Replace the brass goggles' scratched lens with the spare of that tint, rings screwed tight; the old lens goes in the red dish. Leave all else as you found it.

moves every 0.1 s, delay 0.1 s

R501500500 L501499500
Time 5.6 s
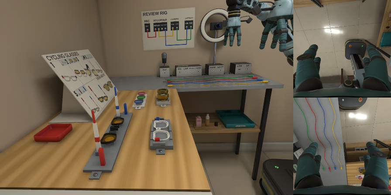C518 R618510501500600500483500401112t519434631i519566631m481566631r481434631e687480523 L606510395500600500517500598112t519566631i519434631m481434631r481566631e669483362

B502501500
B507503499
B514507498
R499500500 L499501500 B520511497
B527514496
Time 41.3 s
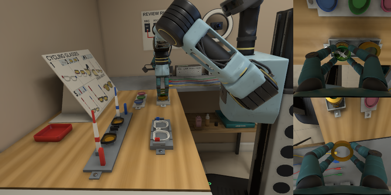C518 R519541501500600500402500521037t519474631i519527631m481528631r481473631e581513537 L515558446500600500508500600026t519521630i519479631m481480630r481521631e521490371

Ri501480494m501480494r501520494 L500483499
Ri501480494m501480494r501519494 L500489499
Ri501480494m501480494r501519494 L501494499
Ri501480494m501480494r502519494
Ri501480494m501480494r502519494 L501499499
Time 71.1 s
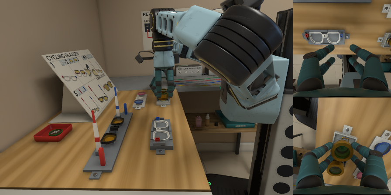C518 R515560446500600500402500479042t519471631i519529631m481529631r481471631e552514513 L512541389500600500508500600035t519526631i519474631m481474631r481526631e533504318

R501499500500561500500t500511497i500481495m500482495r500518495
R501499500500567500500t500513496i500479494m500479494r500520494
R501499500500568500500e505486498
R501499501500569500500
R501499501500569501500
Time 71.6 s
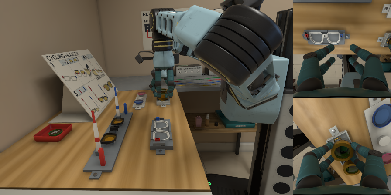C518 R515561446501600500419500559038t519473630i519528631m481528631r481473631e553510512 L512541389500600500508500600035t519526631i519474631m481474631r481526631e533504318

R501499500500569501500
R502500501500569501500e507485496
R501499501500568500500
R501499501500568500500
R501499500500569500500
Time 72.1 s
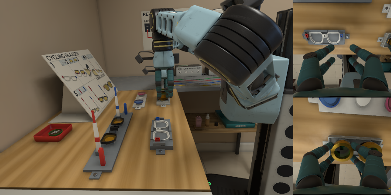C518 R515561446500600500511500599038t519473630i519528631m481527631r481473631e556503511 L512541389500600500508500600035t519526631i519474631m481474631r481526631e533504318

R501499500500569500500e508483494
R501499501500569500500
R501499501500568501500
R502499500500568500500
R502499500500569500500e509482489
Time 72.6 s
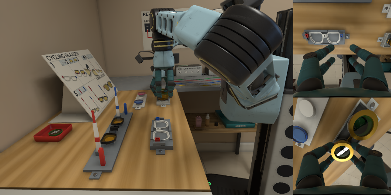C518 R515561446500600500591500541038t519473630i519528631m481527631r481473631e559496508 L512541389500600500508500600035t519526631i519474631m481474631r481526631e533504318

R501499500500569500500
R501499501500569500500
R501499501500568500500
R501499501500568500500e511482484
R501499500500568500500
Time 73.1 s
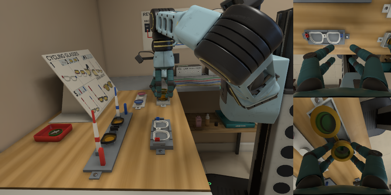C518 R516561446500600500581500442038t519473630i519528631m481527631r481473631e564489504 L512541389500600500508500600035t519526631i519474631m481474631r481526631e533504318

R501498500500569500500
R501498500500565500500
R501499501500546500500
hold
hold
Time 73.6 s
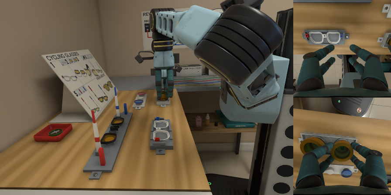C518 R515561446500600500498500400038t519473630i519528631m481527631r481473631e568482496 L512541389500600500508500600035t519526631i519474631m481474631r481526631e533504318

hold
hold
Rt500509498i500485496m500486496r500514496
Rt500503499i500495499m500495499r500505499
R501498500t500499500i500501500m500501500r500499500
Rt500497500i500503500m500503500r500497500
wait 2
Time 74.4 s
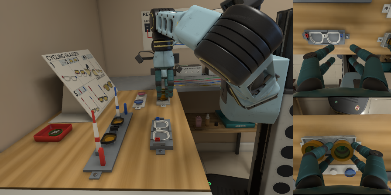C518 R515560446500600500492500400043t519471630i519530631m481529631r481471631e569481496 L512541389500600500508500600035t519526631i519474631m481474631r481526631e533504318

hold
R501495501500497500500
R501491501500490500500
R501491501500471500500r500499500
R502495501500451500500
